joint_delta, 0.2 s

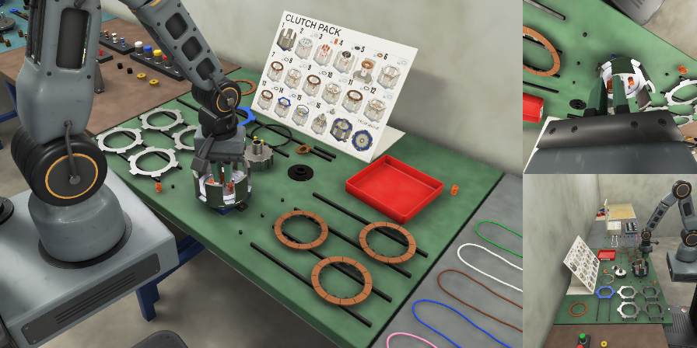R joints 2 13 139 -1 28 -44, 353 -9 120, 0 -1 -100, -68 73 -1, 12. Torso joints 577. Base. Camera -58 -631 703, 50 60 -62, 77 -64 -1

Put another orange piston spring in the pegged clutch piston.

R441544489510467601496 B500500500
